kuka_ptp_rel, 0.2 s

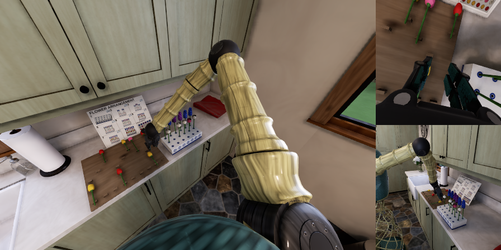R joints 119 27 32 114 63 35 92, 754 -142 101, 43 5 -90, 13 -99 0, 40. Torso joints 831. Base. Camera 122 -47 770, 65 -41 -64, -53 -85 0

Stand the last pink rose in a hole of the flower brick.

PTP_REL {A1 -3.40, A2 -1.86, A3 4.53, A4 -7.96, A5 18.49, A6 2.95, A7 -16.86}
